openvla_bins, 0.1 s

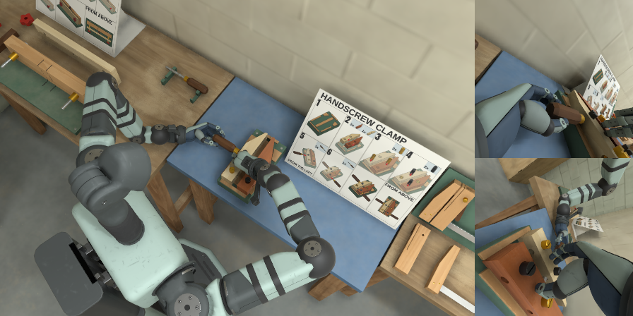R 29 25 1385, 15 9 98, -83 -53 18, 48, tips 12 9 104, 20 69 105, 5 70 105, -8 34 55. L -62 -60 1458, 82 52 -23, -56 69 -46, 23, tips 12 -21 104, 20 -57 105, 5 -56 105, -8 -34 48. Base. Camera 2215, 0 -41 -91

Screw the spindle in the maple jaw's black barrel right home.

128 128 128 128 128 128 150 128 128 128 128 128 128 128 128 128 128 128 128 128 127 128 108 115 134 76 128 129 128 128 127 128 128 128 128 128 128 128 128 128 128
